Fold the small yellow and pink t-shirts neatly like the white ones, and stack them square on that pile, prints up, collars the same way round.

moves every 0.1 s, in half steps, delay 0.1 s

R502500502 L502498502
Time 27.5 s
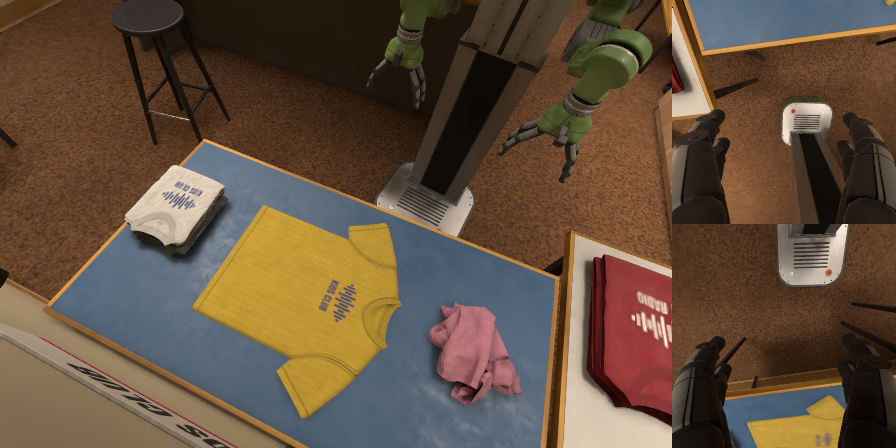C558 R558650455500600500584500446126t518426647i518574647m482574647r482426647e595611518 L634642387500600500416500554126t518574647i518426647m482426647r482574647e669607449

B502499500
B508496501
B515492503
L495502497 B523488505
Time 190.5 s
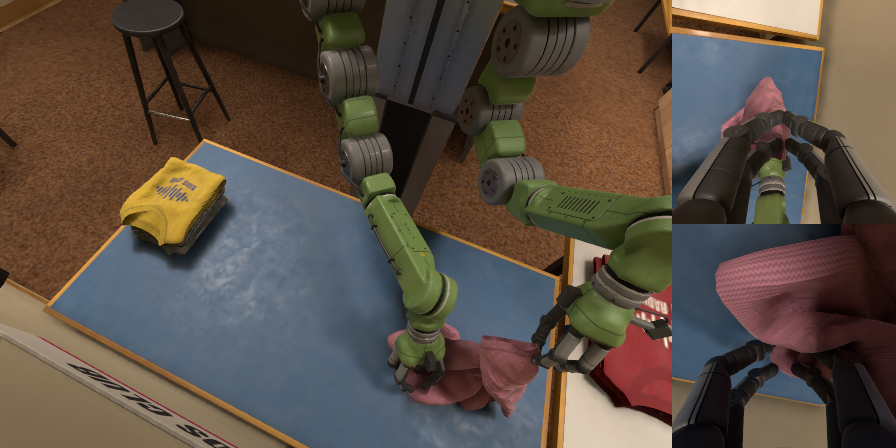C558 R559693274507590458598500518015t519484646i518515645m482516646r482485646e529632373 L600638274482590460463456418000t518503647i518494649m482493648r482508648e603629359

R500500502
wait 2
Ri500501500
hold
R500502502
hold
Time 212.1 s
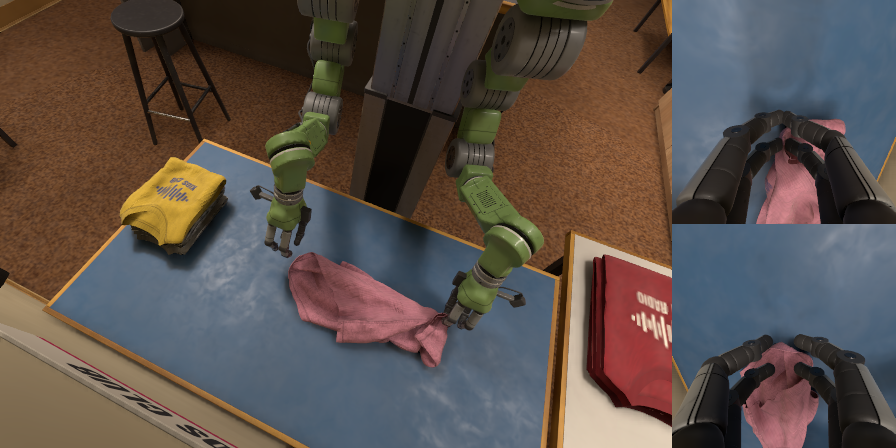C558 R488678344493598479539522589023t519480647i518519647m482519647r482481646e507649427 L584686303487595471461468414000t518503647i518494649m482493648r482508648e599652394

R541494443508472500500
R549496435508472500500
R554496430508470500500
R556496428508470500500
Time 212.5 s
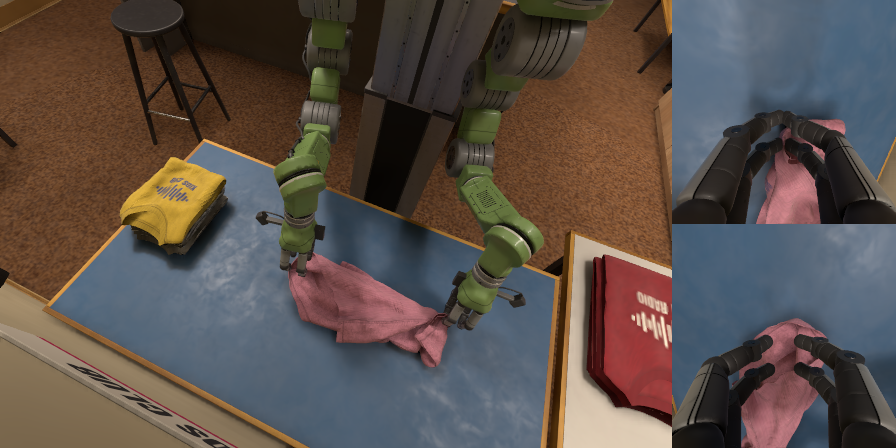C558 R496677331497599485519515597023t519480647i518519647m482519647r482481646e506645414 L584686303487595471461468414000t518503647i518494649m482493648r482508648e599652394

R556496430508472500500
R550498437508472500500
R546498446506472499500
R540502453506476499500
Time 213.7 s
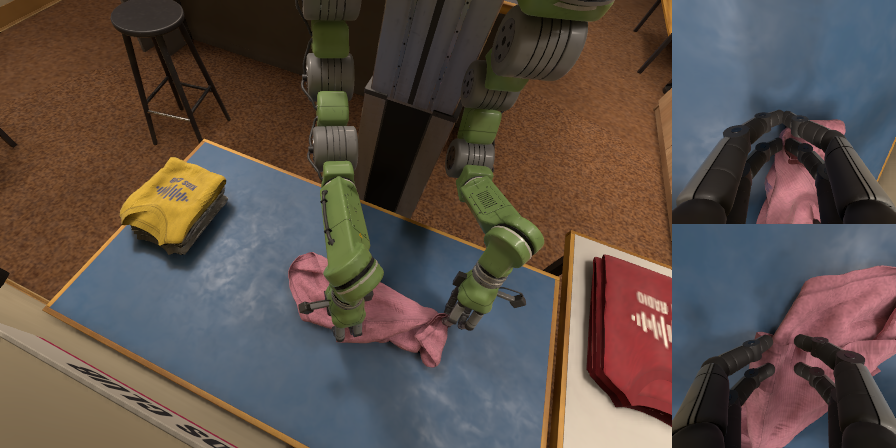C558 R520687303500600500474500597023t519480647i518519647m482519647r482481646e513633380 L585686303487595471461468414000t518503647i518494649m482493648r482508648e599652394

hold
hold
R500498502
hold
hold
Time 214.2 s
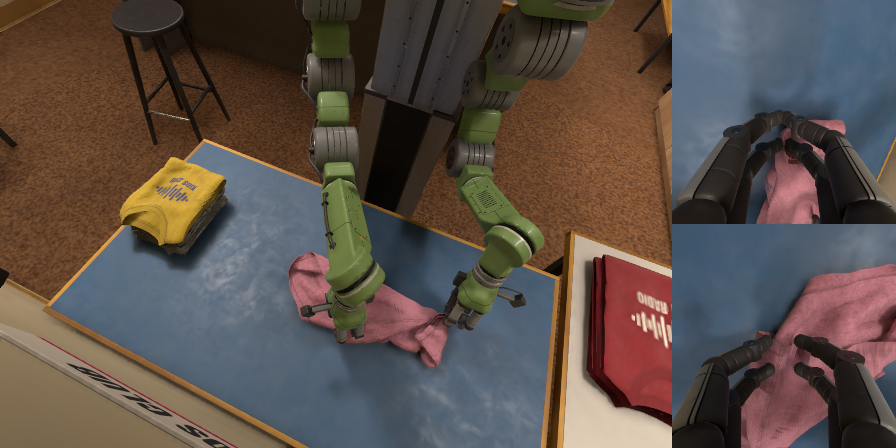C558 R520687302499600500473500596023t519480647i518519647m482519647r482481646e514632379 L584686303487595471461468414000t518503647i518494649m482493648r482508648e599652394

hold
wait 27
R505500503500506500500
R514502503500512498500
R522504505498518498500
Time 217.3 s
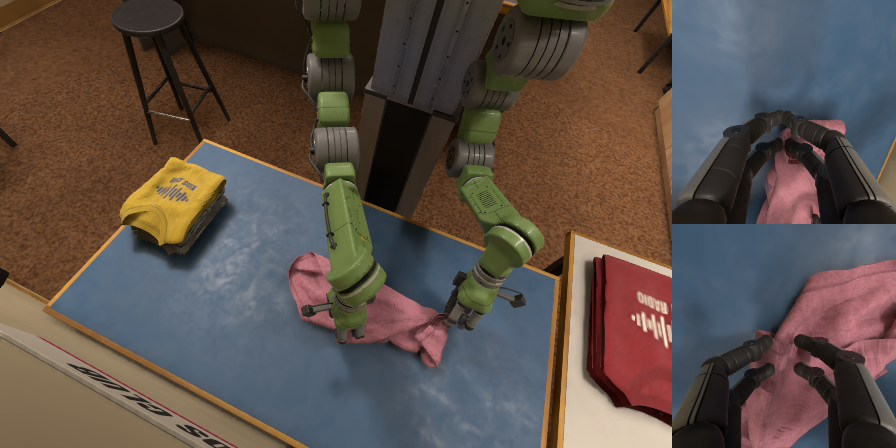C558 R521688302500600500476500597023t519480647i518519647m482519647r482481646e514633379 L584686303487595471461468414000t518503647i518494649m482493648r482508648e599652394

R525506505498524500500
R521510506500526500500
R514510503500524500500
R505512503
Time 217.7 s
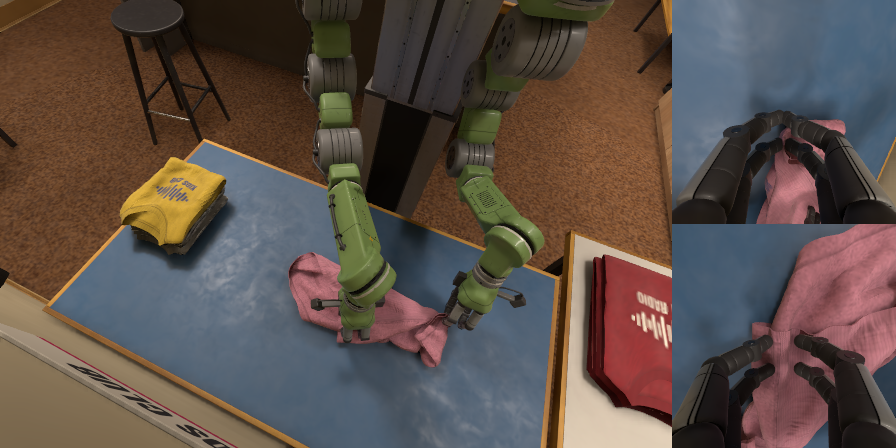C558 R526689303500600500493500600023t519480647i518519647m482519647r482481646e516634379 L585686303487595471461468414000t518503647i518494649m482493648r482508648e599652394

R502512502
R499516504
R499518504
R499514504
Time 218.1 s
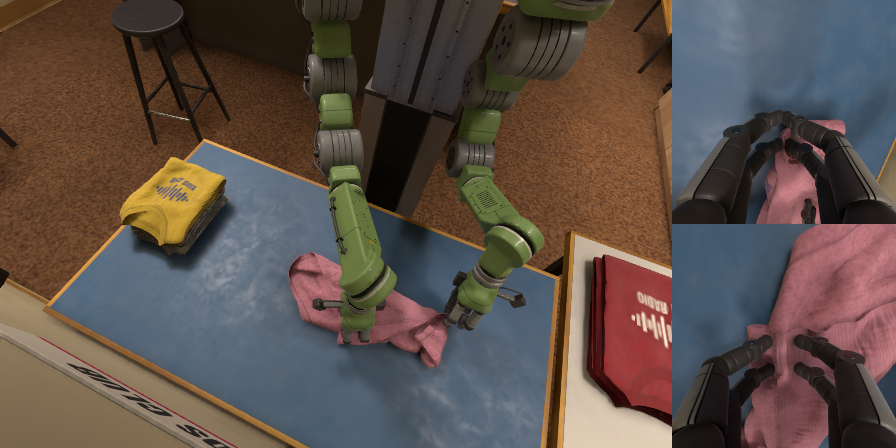C558 R527693303500600500496500600023t519480647i518519647m482519647r482481646e516635379 L584686303487595471461468414000t518503647i518494649m482493648r482508648e599652394

R498510502
hold
hold
hold
hold
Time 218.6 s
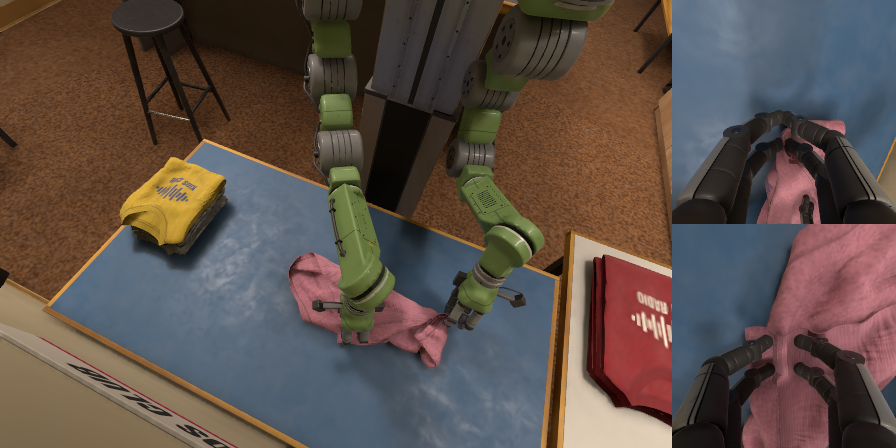C558 R526695303500600500496500600022t519481647i518519647m482519646r482481646e516635380 L585686303487595471461468414000t518503647i518494649m482493648r482508648e599652394

Rt500501500i500499500
Rt500502499i500497499m500497499r500502499
Rt500509497i500486496m500487496r500513496
Rt500516493i500477490m500477490r500522490
Rt500518492i500475488m500475488r500525488
Rt500518492i500476487m500475487r500525487
Rt500518492i500476487m500476487
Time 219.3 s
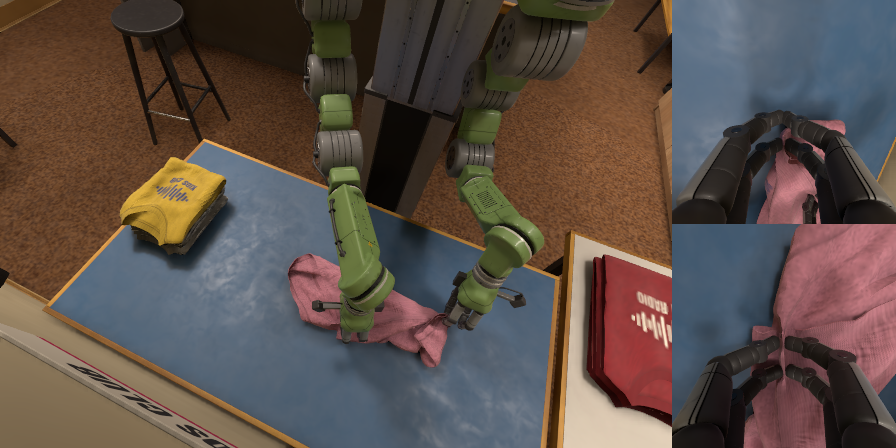C558 R526695303500600500496500600001t519490643i518507642m482508642r482492642e516636380 L585686303487595471461468414000t518503647i518494649m482493648r482508648e599652394

Rt500519491i500474485m500473485r500527485
Rt500520489i500472483m500472483r500528483
Rt500521489m500471483r500529483
Ri500471483
hold
Ri500470482m500470482r500529482
Rt500521488
Rm500470481
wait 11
R497494504498502500500 L498494502
R497486504498504500500 L496488499
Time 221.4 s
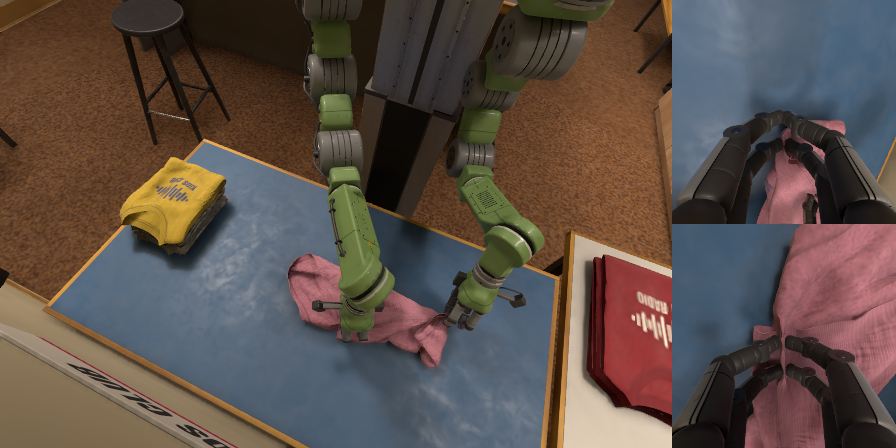C558 R526695303500600500496500600001t519491644i518508644m482508644r482492644e516635380 L585686303487595471461468414000t518503647i518494649m482493648r482508648e599652394

R497478504496506499500 L494480499502500498500
R497470504496506499500 L495474497
R495466505496506501500 L495470495
R494466507496508501500 L493468494
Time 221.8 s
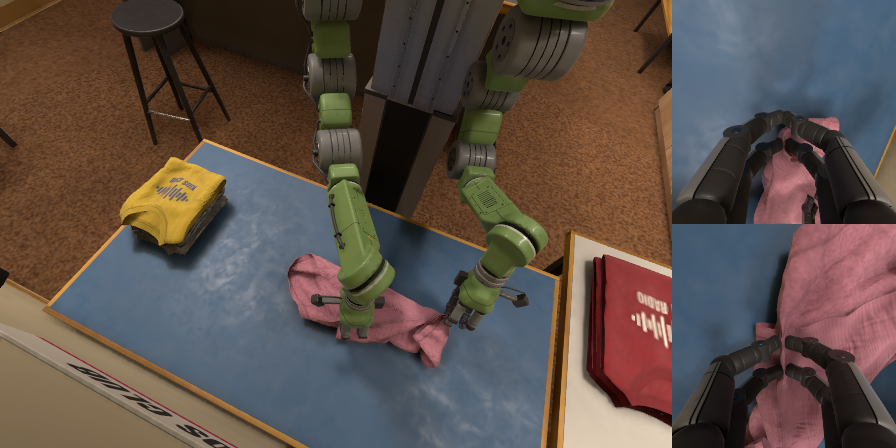C558 R526690303500600497501503600001t519491644i518508644m482508644r482492644e516636381 L584682302488595472461470413000t518503647i518494649m482493648r482508648e598651392

R494464507494508501500 L493464492
R492464509494510499500 L493462492
R487462512494512501500 L492460490
R485462515494514501500r500530481 L492458490
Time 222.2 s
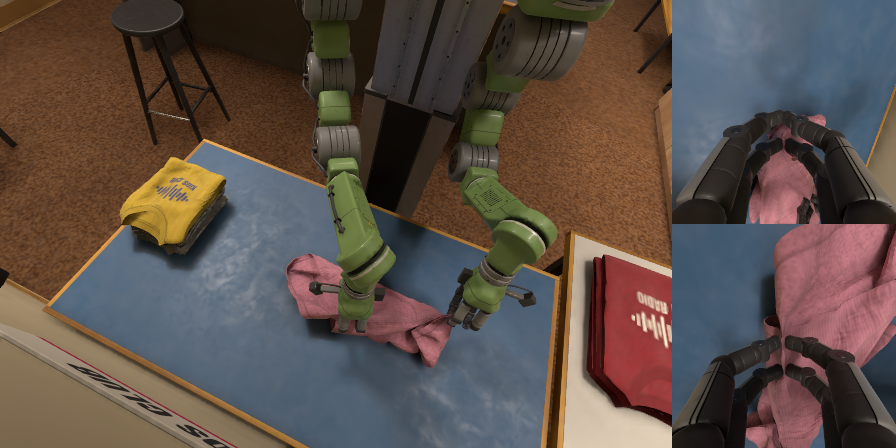C558 R524683304500600493507507599001t519491644i518507644m482508644r482492644e515636384 L582675300488595472461469413000t518503647i518494649m482493648r482508648e598649388

R482462519494514501500 L492454488
R479462522491514502500 L493450486
R476460526491514502500 L491448484
R474460525494514501500 L491448484
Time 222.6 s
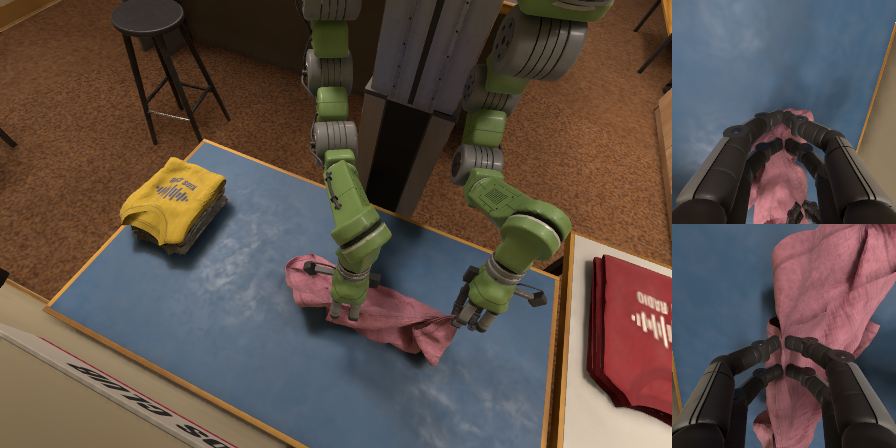C558 R520674308498599487517514598001t519491644i518507644m482508644r482492644e514637388 L581665297488595472461470413000t518503647i518494649m482493648r482508648e597645382

R477466522496512501500 L493456486
R482476517496508501500 L494468491
R490488510 L497482495
L500492500
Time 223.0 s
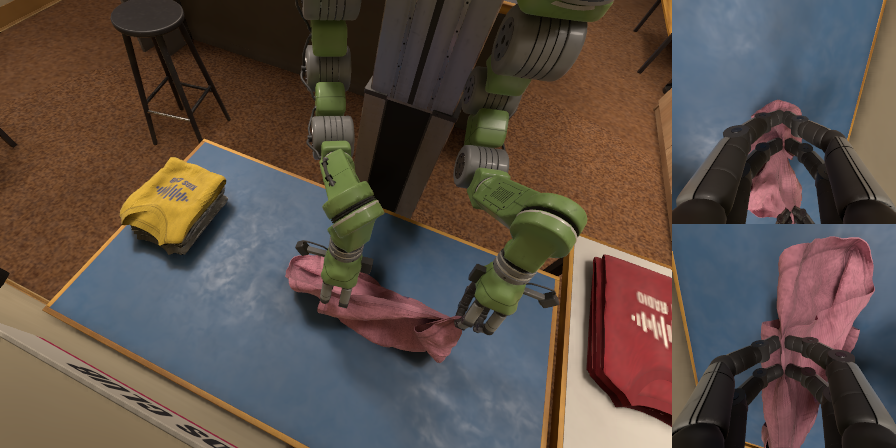C558 R516668312496598483525518595001t518491644i518507644m482508644r482492644e512637393 L579657294488595472461470413000t518503647i518494649m482493648r482508648e596640376

hold
hold
hold
R499498504
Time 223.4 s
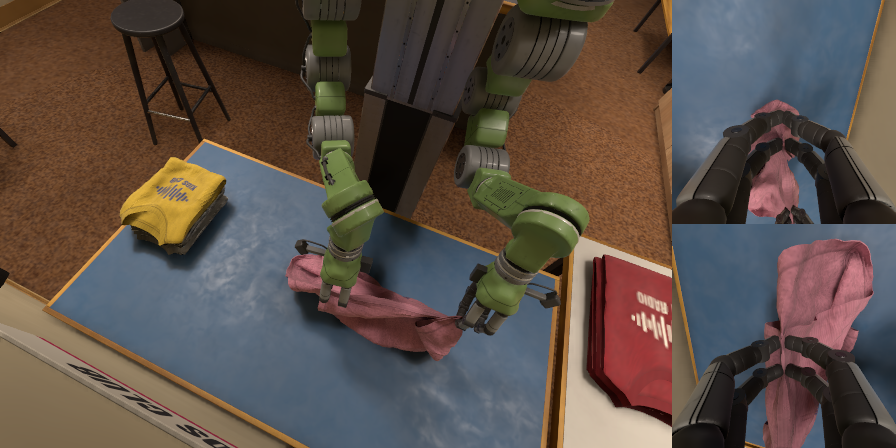C558 R516668312496599483525517595001t518491644i518507644m482508644r482492644e512637393 L579657294488595472461470413000t518503647i518494649m482493648r482508648e596639375

hold
hold
hold
hold
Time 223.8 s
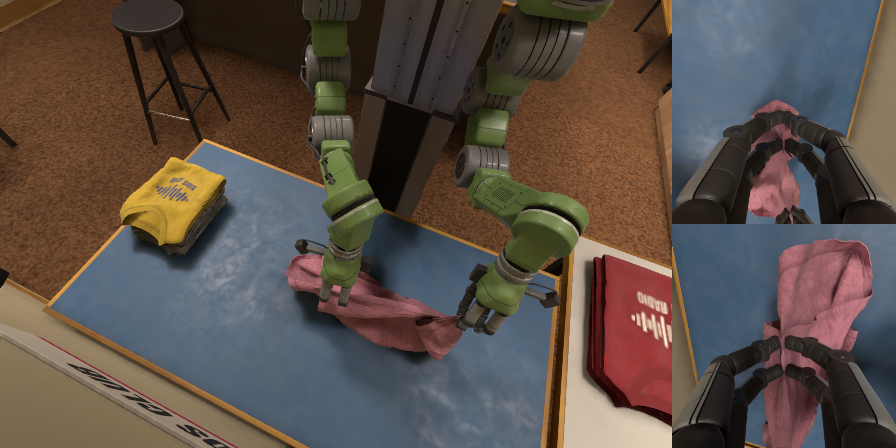C558 R516668312496599483525517595001t518491644i518507644m482508644r482492644e512637393 L579657294488595472461470413000t518503647i518494649m482493648r482508648e596639375

hold
hold
hold
hold
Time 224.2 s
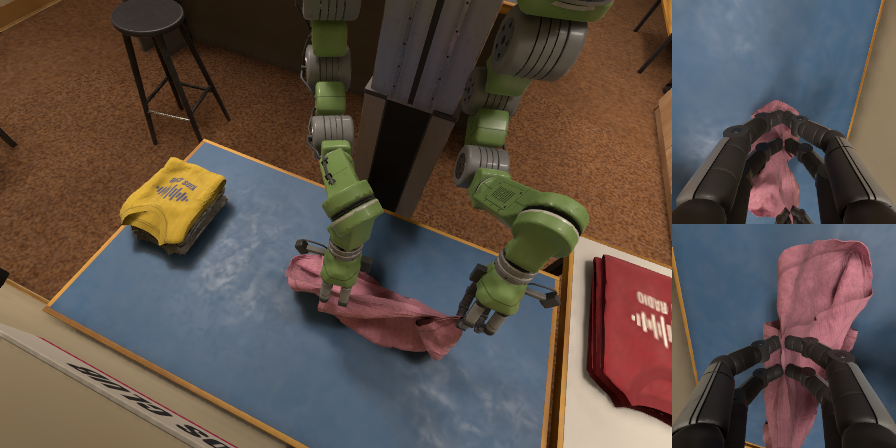C558 R516668312496599483525517595001t518491644i518507644m482508644r482492644e512637393 L579657294488595472461470413000t518503647i518494649m482493648r482508648e596639375

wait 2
R499510504502502500500 L501504504
R497522504 L501510506
R497536504504500499500 L503518507
R495544505506500499500 L502524509
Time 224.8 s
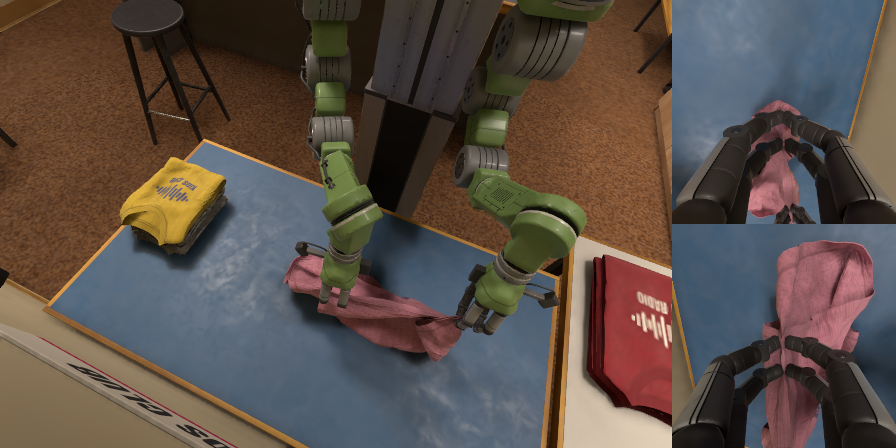C558 R516671312496599485525516595001t518491644i518507644m482508644r482492644e512638393 L580659294488595472461470413000t518503647i518494649m482493648r482508648e596640376

R494546507508500500500 L502526509
R495542505506500499500 L502526509
R497538505507500497500 L502526509
R496536507507500497500 L504524509
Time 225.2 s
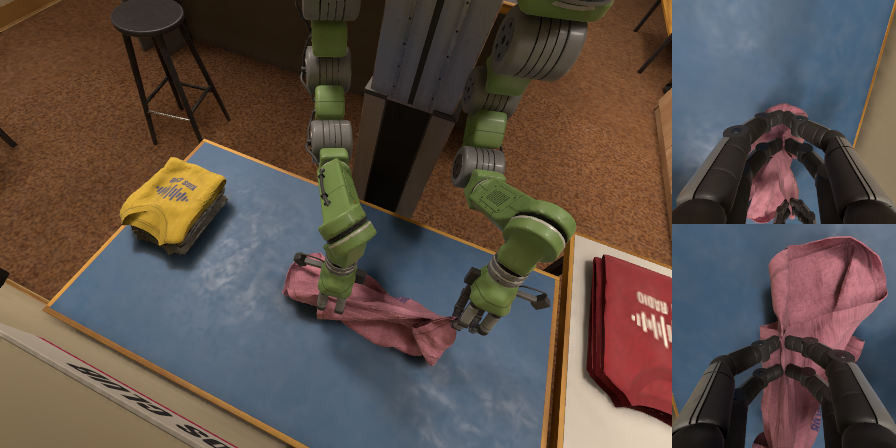C558 R515681313497599490525510596001t518491644i518507644m482508644r482492644e512640393 L580665296488595472461470413000t518503647i518494649m482493648r482508648e597643379

R496532509506500499500 L504524509
R496528509506500499500 L504524509
R498526512506500499500 L504524509
R499526512504500499500 L504522509
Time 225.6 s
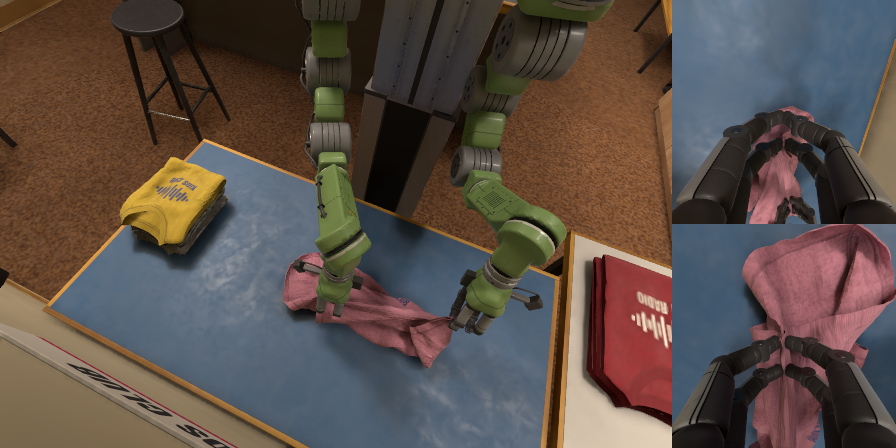C558 R515688314498600496525505597001t518491644i518507644m482508644r482492644e511641392 L581670297488595472461470413000t518503647i518494649m482493648r482508648e597646382

R501522515504500499500 L503522507
R501518516504500499500 L503522507
R501514515504500499500 L503516507
R500510510 L503512507
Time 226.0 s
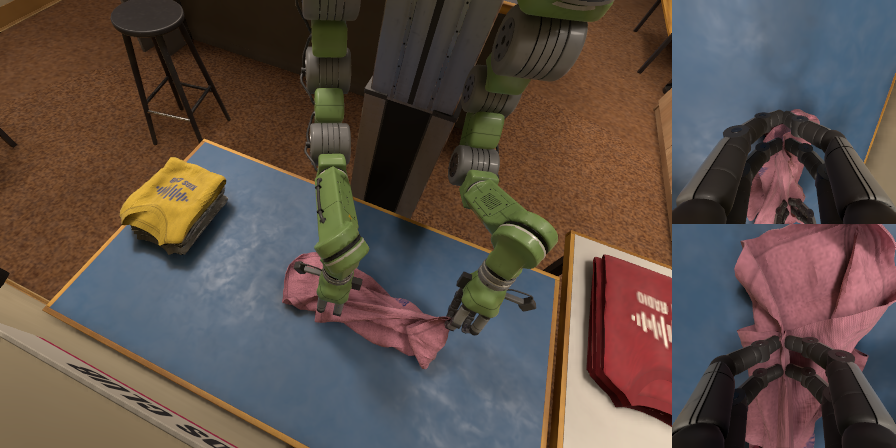C558 R516692317499600499525501597001t518491644i518508644m482508644r482492644e511643393 L581676298488595472461470413000t518503647i518494649m482493648r482508648e598648385

R498504508502500500500
L502500502
hold
hold
R500498502
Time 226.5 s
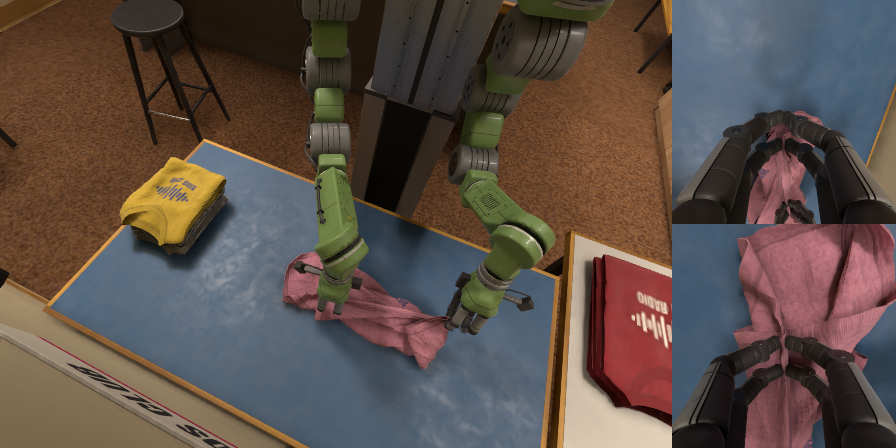C558 R516693317500600500525500597001t518491644i518508644m482508644r482492644e511643394 L582677299488595472461470413000t518503647i518494649m482493648r482508648e598649386

hold
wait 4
R497502504
Rt500518491i500475486m500475486r500524486
Rt500514494i500480490m500480490r500520490
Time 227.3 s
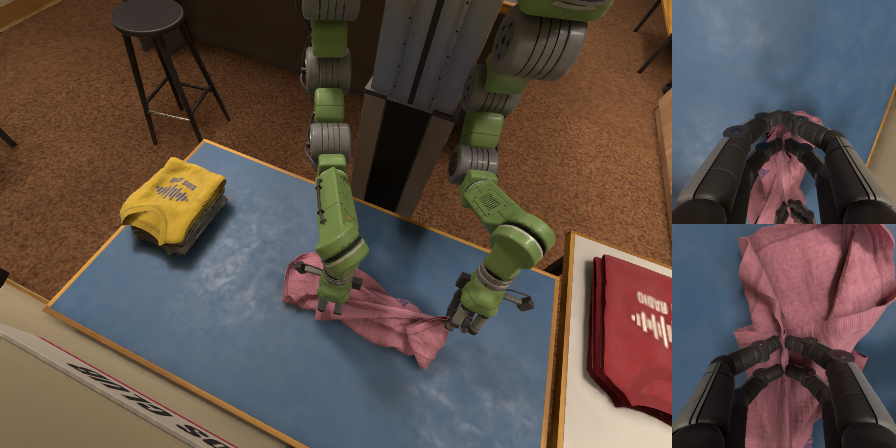C558 R516693317499600500525500597001t518491644i518508644m482508644r482492644e511643393 L582677299488595472461470413000t518503647i518494649m482493648r482508648e598649386

Rt500513494i500482491m500482491r500518491
Rt500506497i500491496m500491496r500509496
Rt500495501i500505501m500505501r500495501
R498500502500500498500t500491502i500510503m500510503r500490503
Rt500491502i500512503m500512503r500489503
Rt500489502i500511502m500511502r500487503
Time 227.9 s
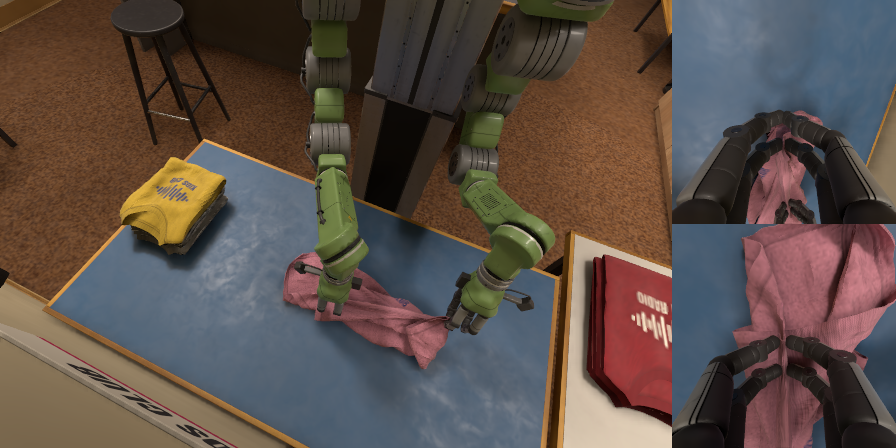C558 R516693317500600500525500597008t518487645i518511645m482511645r482489645e511643393 L582677299488595472461470413000t518503647i518494649m482493648r482508648e598649386

R500494502t500494500i500506500m500506500r500489501
R500488502t500498500m500503500r500491501
R498482502
R498476500i500499500m500499500r500499500
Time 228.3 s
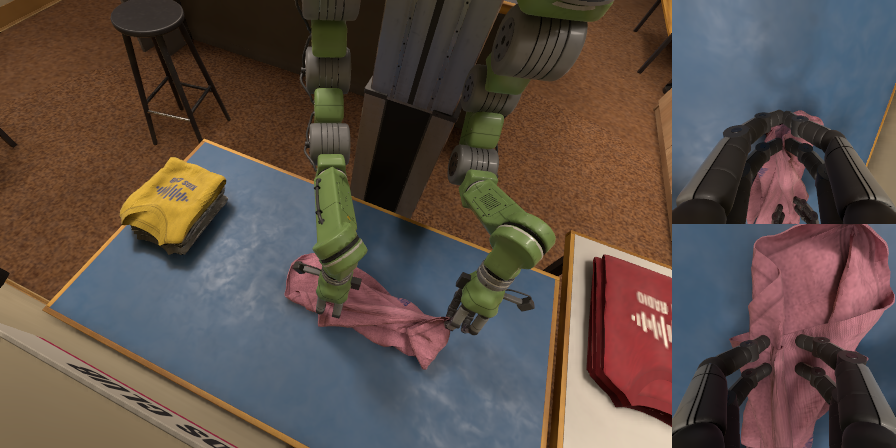C558 R516692317500600500525500597027t518477647i518521646m482521646r482476647e511643393 L582677299488595472461470413000t518503647i518494649m482493648r482508648e598649386

R498474498t500504499i500494499m500494499r500508498
R498476498t500501500i500500501m500501500r500505499
R498484500i500501500m500501500
R500492502
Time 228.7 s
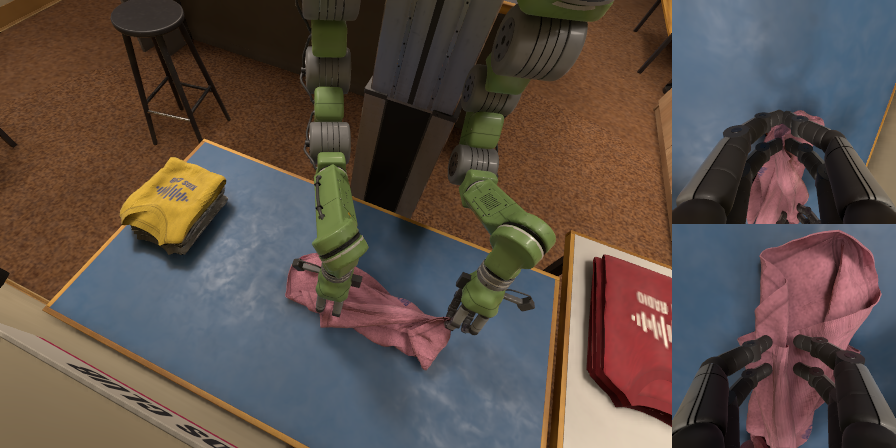C558 R515687317500600500525500597022t518480646i518518646m482518646r482479646e511641392 L582677299488595472461470413000t518503647i518494649m482493648r482508648e598649386

Rt500499500
Ri500501500m500501500
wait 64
L500496502
L498488502498500502500
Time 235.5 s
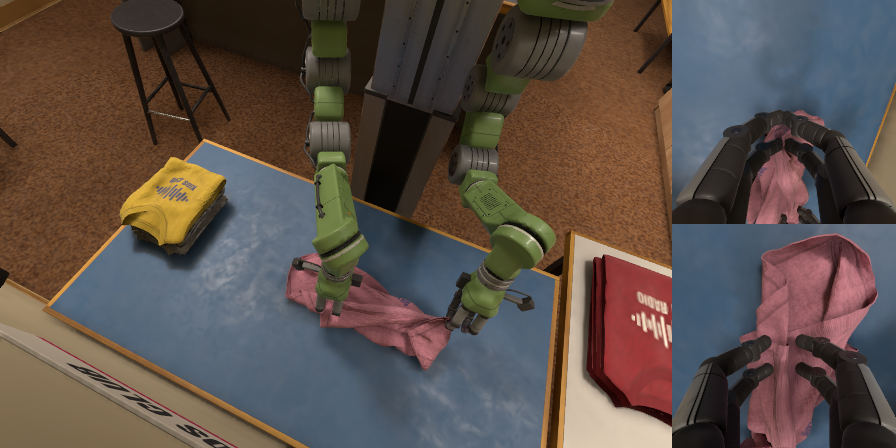C558 R515687316500600500525500597026t518479647i518521646m482521646r482479646e511640392 L582677299488595472461470413000t518503647i518494649m482493648r482508648e598649386

L496478499
L494464499498500502500
L491454496498500502500
L491448496496500501500
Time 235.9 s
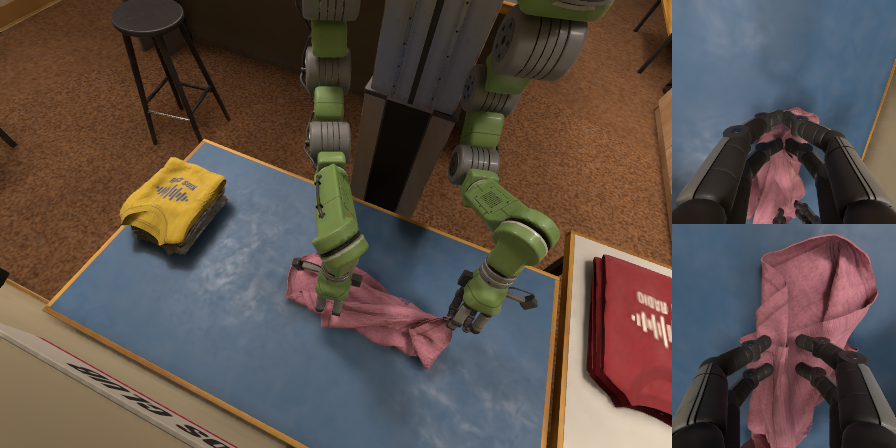C558 R515687316500600500525500597026t518479647i518521646m482521646r482479646e511640392 L581672298487595471461468414000t518503647i518494649m482493648r482508648e598648385

L491448496496500501500
L490448498495500503500
L490448498
L491448496496500501500
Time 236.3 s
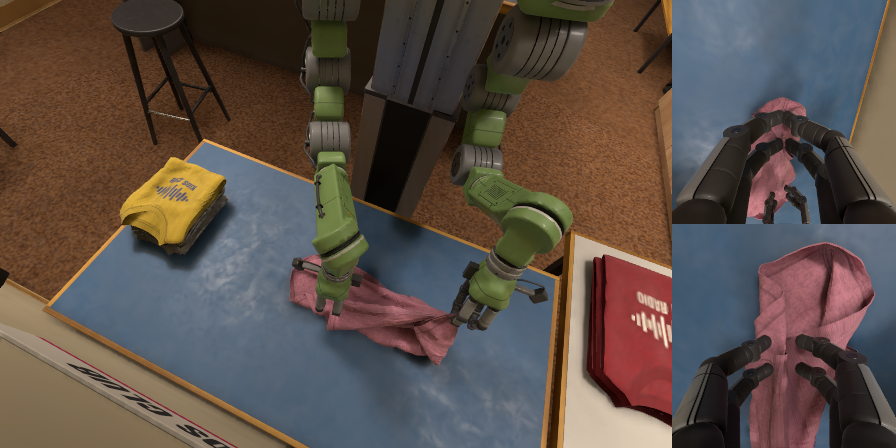C558 R515687316500600500525500597026t518479647i518521646m482521646r482479646e511640392 L579662297485594468462465415000t518503647i518494649m482493648r482508648e597644381

L491448496496500501500
L491448496496500501500
L491450496497500504500
L490450498495500503500
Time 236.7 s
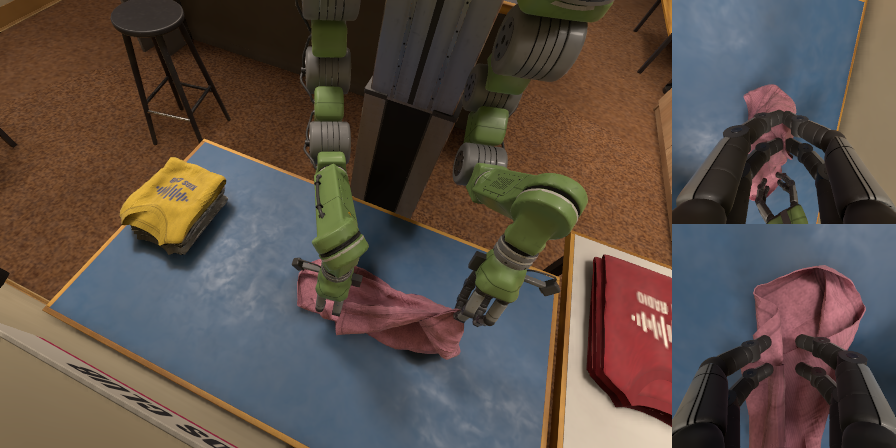C558 R515687316500600500525500597026t518479647i518521646m482521646r482479646e511640392 L577651295485593465462462416000t518503647i518494649m482493648r482508648e596640378

Re500502498 L490450498e498466491
L492458498498500502500
L494470499498500502500
L498484502
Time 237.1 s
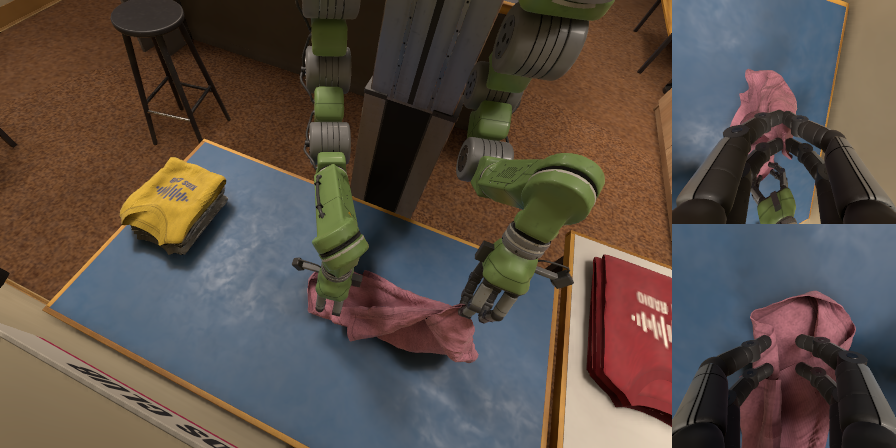C558 R515687317500600500525500597026t518479647i518521646m482521646r482479646e511640392 L575641294483592464463460416000t518503647i518494649m482493648r482508648e596633376

L498492502
hold
hold
hold
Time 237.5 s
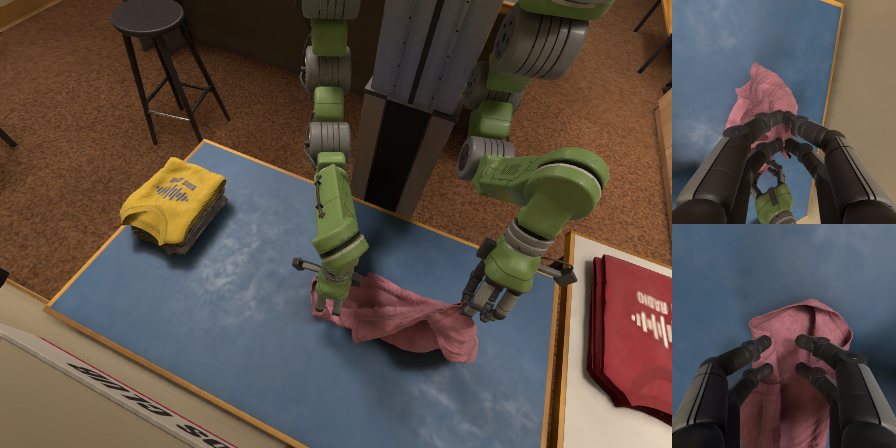C558 R515687316500600500525500597026t518479647i518521646m482521646r482479646e511641392 L575639294483591463463459417000t518503647i518494649m482493648r482508648e595632375

hold
hold
hold
hold
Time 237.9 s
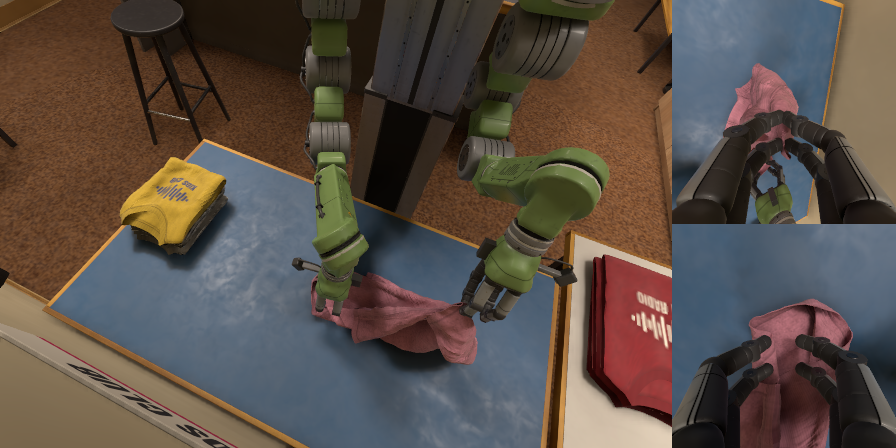C558 R515687317500600500525500597026t518479647i518521646m482521646r482479646e511641392 L575639294483591463463459417000t518503647i518494649m482493648r482508648e595632375

hold
hold
hold
hold
